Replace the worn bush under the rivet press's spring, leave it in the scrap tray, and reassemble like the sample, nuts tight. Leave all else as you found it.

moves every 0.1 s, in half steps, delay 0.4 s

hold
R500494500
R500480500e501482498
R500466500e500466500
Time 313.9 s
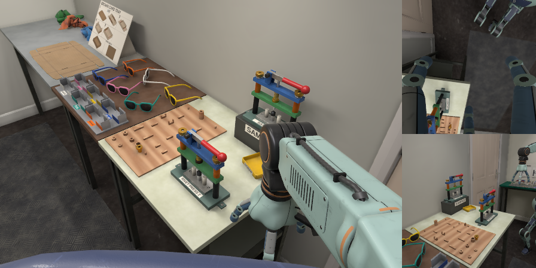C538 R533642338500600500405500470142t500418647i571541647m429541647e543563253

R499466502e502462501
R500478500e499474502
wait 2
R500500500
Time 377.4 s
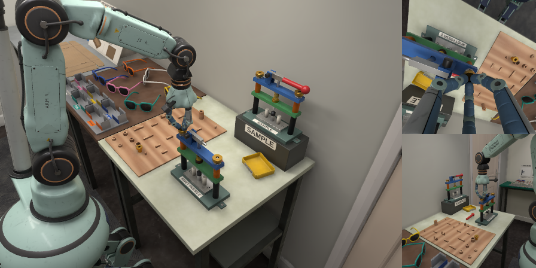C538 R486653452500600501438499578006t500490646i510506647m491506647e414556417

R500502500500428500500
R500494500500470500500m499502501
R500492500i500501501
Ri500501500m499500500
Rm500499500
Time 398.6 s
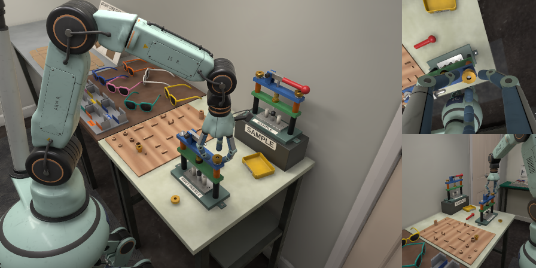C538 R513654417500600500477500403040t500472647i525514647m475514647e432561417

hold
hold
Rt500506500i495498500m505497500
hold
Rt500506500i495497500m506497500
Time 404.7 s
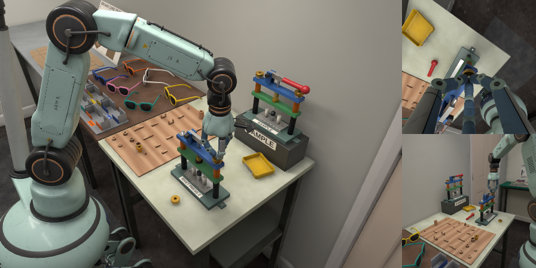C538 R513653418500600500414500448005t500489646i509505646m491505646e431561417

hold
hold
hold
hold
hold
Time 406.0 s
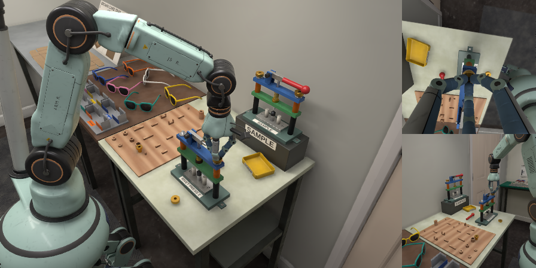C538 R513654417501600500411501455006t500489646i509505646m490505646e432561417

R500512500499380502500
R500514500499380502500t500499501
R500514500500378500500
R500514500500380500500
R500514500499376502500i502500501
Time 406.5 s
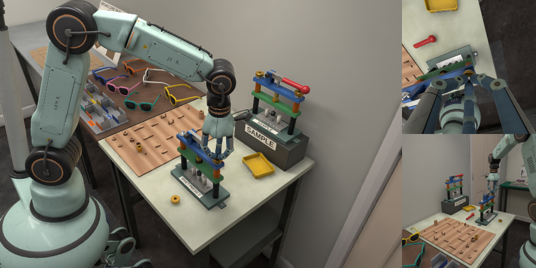C538 R513654418501600500490500400006t500489646i509506646m490505646e432561417

R500514500499378502500
R500514500500380500500t500498501m500501501
R500514500500380500500
R500514500499380502500
R500514500499378502500
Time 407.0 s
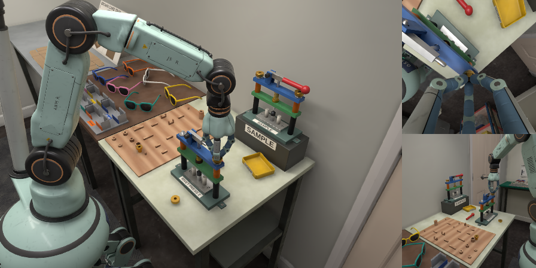C538 R513654418501600500590499457005t500489646i509506646m490505646e432561417

R500514500502378501500
R500514500502378501500
R500514500500378500500
R500514500499378502500t500498502i503501501
R500514500499378502500
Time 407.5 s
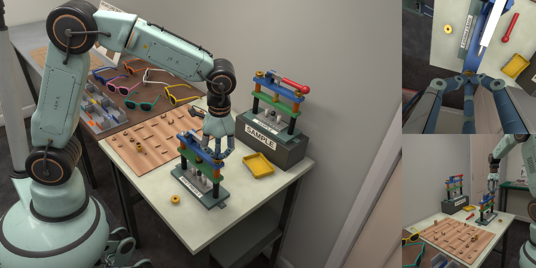C538 R513654418501600500578499562005t500489646i509505646m491505646e432561417

R500514500500378500500
R500514500500380500500m499501501
R500514500499378502500
R500514500499378502500t500496501
R500512500501386503500
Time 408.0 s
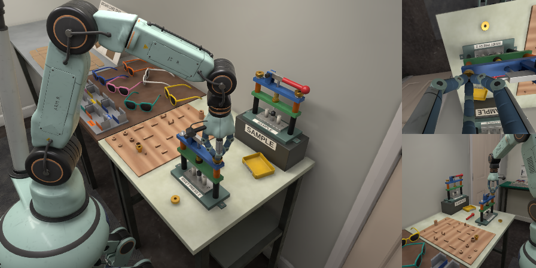C538 R513654418500600500478500598006t500490647i510506646m491506647e432561417

R500504500501426503500
R500494500500472500500i502500502
R500492500t500497502
Rt500500501i499500500
Rt500502499m500499499
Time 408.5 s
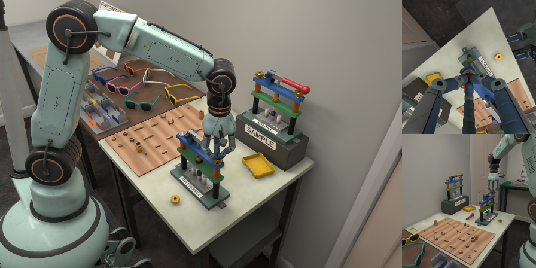C538 R513654418500600500407500536006t500489646i510505646m491505646e432561417

R502500501i498500498
Rt500502499
hold
R500500500500526500500
R500500500500574500500
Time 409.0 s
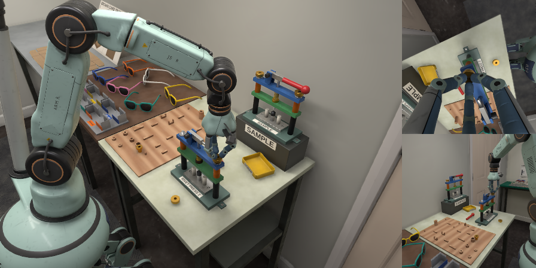C538 R513653418500600500403500524007t500488647i510506647m490506647e431561417

R500500500500608500500
R500500500500618500500
R500500500500622500500
R500500500500620500500
R500500500500618500500
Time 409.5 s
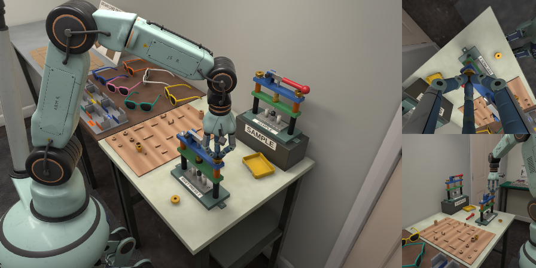C538 R513653418500600500424500565006t500489647i510506646m490505646e431561417

R500500500500622500500
R500502500500620500500
R500502500500618500500
R500500500500618500500
R500500500500618500500
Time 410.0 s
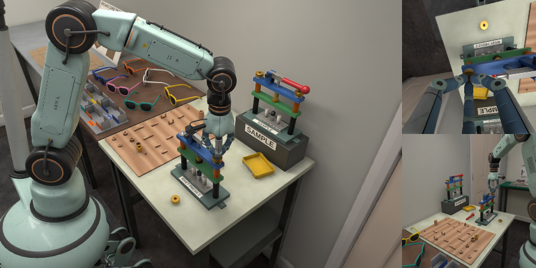C538 R513653418501600500527500596006t500489647i510506646m490505646e431561417

R500500500500620500500
R500500500500622500500
R500500500500620500500
R500500500500622500500
R500500500500622500500
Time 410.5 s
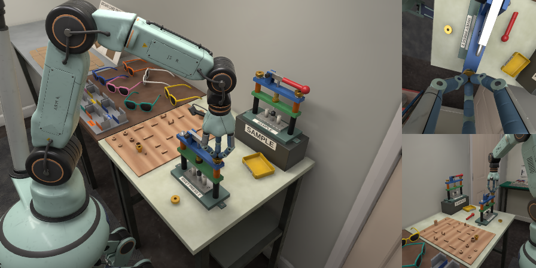C538 R513653418501600500595499530006t500489647i510506646m490505646e431561417

R500500500500622500500
R500500500500618500500
R500500500500618500500
R500500500498620499500
R500500500498618499500
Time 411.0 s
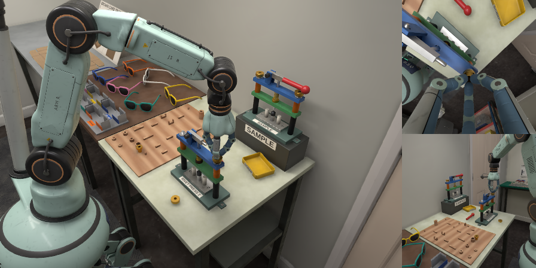C538 R513653418500600500559500420006t500489647i510506646m490505646e432561417

R500500500500622500500
R500500500500622500500
R500500500498618499500
R500500500498618499500
R500504500500594500500
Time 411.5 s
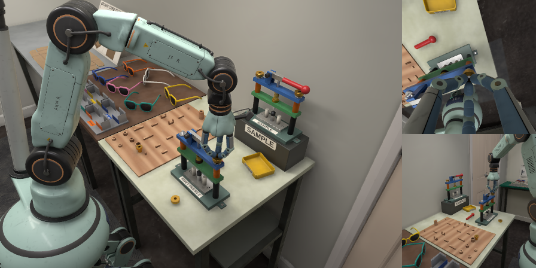C538 R513653418500600500465500406006t500489647i510506646m490505646e432561417

R500514500500546500500
R500516500500486500500
R498512499500426500500
R498510499500390500500
R498510499499378502500t500498501i500500501
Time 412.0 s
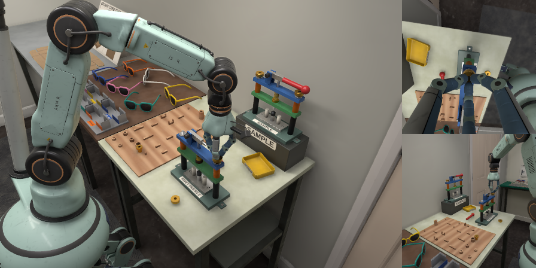C538 R513654418500600500403500476006t500489647i510506646m490505646e432561417

R498510499499378502500m501501501
R498510499499378502500
R498510499499378502500
R498512499499378502500
R498512499499378502500t500498501
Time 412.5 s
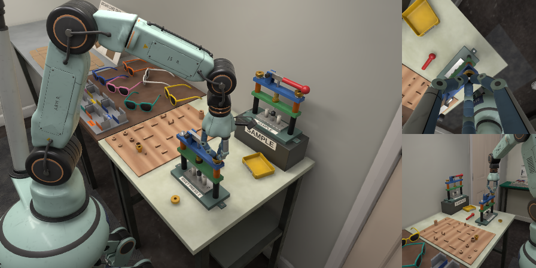C538 R513654418501600500457500410006t500490646i509506646m490505646e432561417

R500512500499378502500m501502501
R500512500499378502500
R501512498499378502500m501503501
R501512498501376503500i501501501
R500512500501378503500
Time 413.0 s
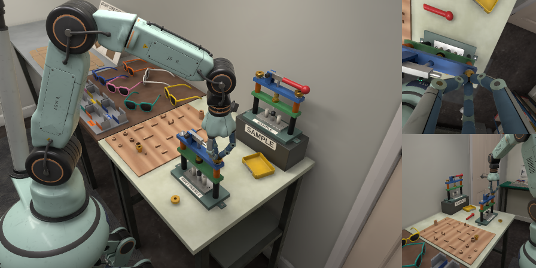C538 R513654418501600500554499416005t500489646i509505646m490504646e432561417

R500512500500380500500m501504501
R500512500500378500500i501502501
R500512500499378502500
R500512500499376502500m500505501
R500512500499378502500
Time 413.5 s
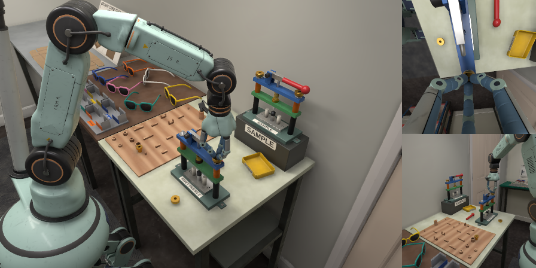C538 R513654418501600500599499512005t500489646i510505646m490504647e432561417

R500512500499378502500
R500512500499378502500i501502501
R500512500502378501500m500505501
R500512500502376501500t500497502
R500512500499376502500
